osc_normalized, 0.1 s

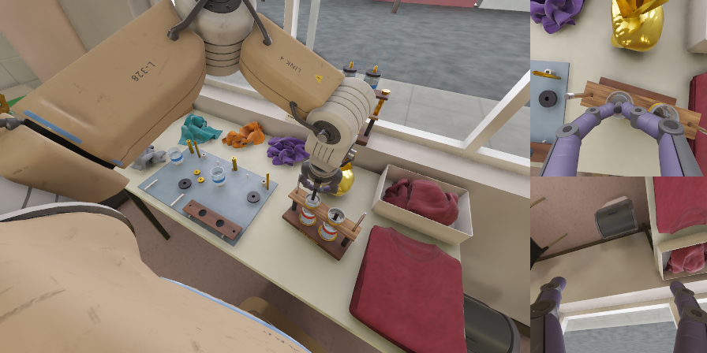R 460 -431 370, 40 -10 -91, 26 97 0, 126, tips 0 -74 146, 0 74 147. L 456 135 187, 34 9 -94, 21 -98 -2, 4, tips 0 10 145, 0 -11 146. Base. Head 36 48. Camera 91 44 626, 54 39 -74, 59 -81 0

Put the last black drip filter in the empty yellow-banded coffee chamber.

[0.000, 0.000, 0.000, 0.000, 0.000, 0.000, -1.00, 0.000, 0.000, 0.000, 0.000, 0.000, 0.000, -0.001, 0.001, -0.024, 0.000, 0.000, 0.000, 1.00, 0.000, 0.000, 0.000, 0.000, 0.000, 0.000, 0.000, 0.000, 0.000, 0.000, 0.000]
